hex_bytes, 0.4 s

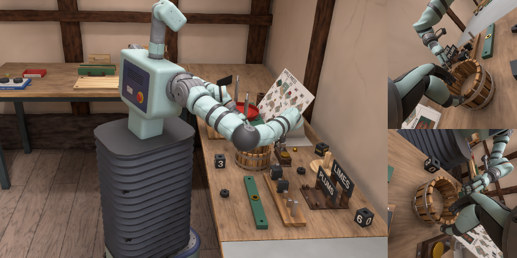R 353 789 1371, 21 95 23, -76 1 65, 36, tips 12 15 105, 18 63 106, 3 63 105. L 240 788 1469, 20 97 -17, -73 26 63, 36, tips 13 -15 104, 18 -64 105, 3 -64 105. Base. Camera 1689, 1 47 88, 100 -3 0

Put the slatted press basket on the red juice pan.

8E58019A57E37FC8098F48008008008008008008008008008478689CD8008008008DF800800800800800800800800800800800800
